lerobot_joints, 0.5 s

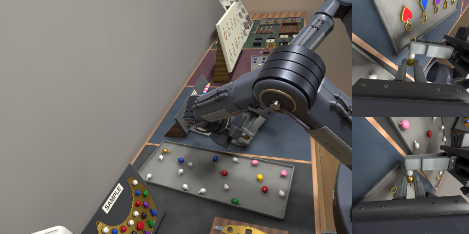R joints 20 37 48 117 -70 16 -73, 470 10 893, 39 58 -71, 36 61 70, 15. L joints -3 41 5 87 18 74 -28, 438 39 892, -40 -58 -71, -36 -61 71, 15. Torso joints 427. Base. Camera 205 719 1440, 49 -69 -53, -85 -50 -14
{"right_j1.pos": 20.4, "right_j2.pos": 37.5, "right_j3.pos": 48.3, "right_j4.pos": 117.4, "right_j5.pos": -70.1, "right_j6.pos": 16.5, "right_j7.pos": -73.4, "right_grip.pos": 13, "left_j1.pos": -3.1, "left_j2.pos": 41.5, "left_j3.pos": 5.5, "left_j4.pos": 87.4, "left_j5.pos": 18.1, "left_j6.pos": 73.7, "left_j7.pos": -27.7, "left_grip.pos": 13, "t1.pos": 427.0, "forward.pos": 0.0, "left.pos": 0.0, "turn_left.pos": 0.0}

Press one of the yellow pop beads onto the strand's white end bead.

{"right_j1.pos": 24.3, "right_j2.pos": 40.6, "right_j3.pos": 53.1, "right_j4.pos": 116.2, "right_j5.pos": -66.0, "right_j6.pos": 19.2, "right_j7.pos": -80.1, "right_grip.pos": 0, "left_j1.pos": -2.2, "left_j2.pos": 39.6, "left_j3.pos": 5.7, "left_j4.pos": 90.2, "left_j5.pos": 19.1, "left_j6.pos": 70.9, "left_j7.pos": -29.0, "left_grip.pos": 0, "t1.pos": 427.0, "forward.pos": 0.0, "left.pos": 0.0, "turn_left.pos": 0.0}
